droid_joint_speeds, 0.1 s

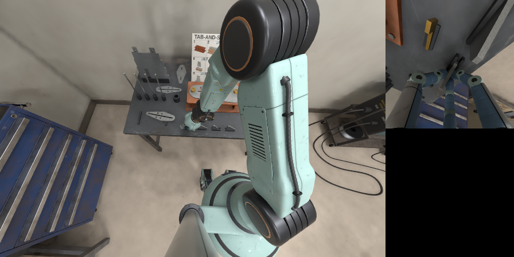R joints -27 37 128 111 14 97, 322 263 795, 7 35 -93, -100 2 -7, 8, tips 0 -14 146, 6 6 148, -11 6 146. Torso joints 276. Base. Camera 29 213 1500, 37 2 -93, 5 -100 0

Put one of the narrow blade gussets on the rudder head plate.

[0.00, 0.00, 0.00, 0.00, 0.00, 0.00, 1.00, 0.000, 0.000, 0.000, 0.012, -0.006, 0.015, 0.000, 0.000, 0.000, 0.000, 0.000, 0.000, 0.00]
